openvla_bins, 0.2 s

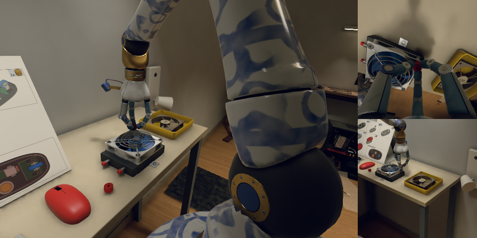R -145 18 614, -10 92 39, 56 -27 78, 13, tips 0 -15 146, 14 7 146, -11 8 145. Base. Camera 342, 11 -92 -38

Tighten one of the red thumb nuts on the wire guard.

128 128 128 117 211 163 1 128 128 128 128 128 128 128 128 128 128 128 128
